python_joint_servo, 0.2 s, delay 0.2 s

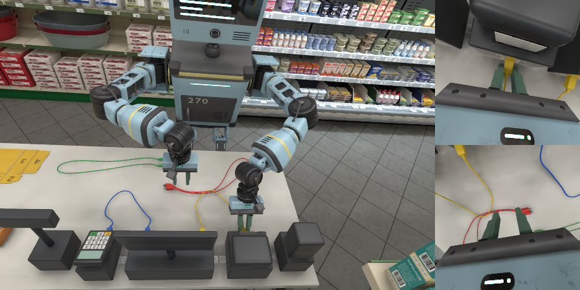R joints 118 23 -91 86 95 -90 61, 537 -96 1002, 1 1 -100, 2 -100 -1, 34. L joints 121 19 -119 76 76 -53 70, 669 131 907, 47 2 -88, 4 -100 0, 17. Torso joints 439. Base. Camera 1048 -44 1665, -73 9 -68, 3 100 9
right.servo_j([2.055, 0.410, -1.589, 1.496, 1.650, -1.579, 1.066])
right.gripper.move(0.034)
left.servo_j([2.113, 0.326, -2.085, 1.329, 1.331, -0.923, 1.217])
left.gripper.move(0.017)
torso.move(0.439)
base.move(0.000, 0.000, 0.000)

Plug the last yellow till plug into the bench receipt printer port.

right.servo_j([2.053, 0.407, -1.590, 1.487, 1.650, -1.578, 1.059])
left.servo_j([2.109, 0.327, -2.086, 1.326, 1.304, -0.910, 1.233])
left.gripper.move(0.000)
